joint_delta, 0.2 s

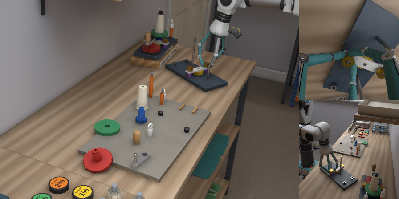R joints 91 68 -93 64 -84 75 115, 616 -523 57, 16 7 -98, 48 86 15, 19, tips 0 -16 197, 12 -4 196, -10 16 199. Torso joints 316. Base. Camera 55 1030 746, 42 -78 -47, -87 -50 6

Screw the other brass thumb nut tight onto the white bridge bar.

R498499504495500493668486t501510498i488506497m504476494 B500500500
